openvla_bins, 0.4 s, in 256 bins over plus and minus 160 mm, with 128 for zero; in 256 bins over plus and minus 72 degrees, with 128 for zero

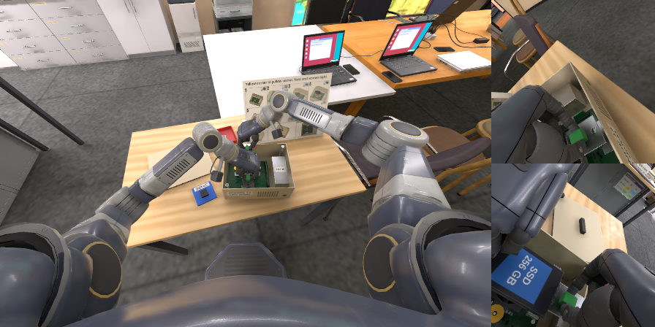R 7 -68 684, -1 54 84, -100 2 -2, 3, tips 15 35 124, 16 60 125, 7 45 63, -10 43 56, -22 42 51. L 10 51 608, 0 54 84, -100 2 -1, 3, tips 15 -34 124, 16 -59 125, 7 -45 63, -10 -43 56, -22 -42 51. Base. Head -2 57. Camera 673, 0 -54 -84

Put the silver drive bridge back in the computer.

128 132 134 128 128 129 0 128 128 128 128 128 128 128 128 128 128 128 128 128 128 128 127 132 135 128 128 129 0 128 128 128 128 128 128 128 128 128 128 128 128 128 128 128 128 128 128 128 128
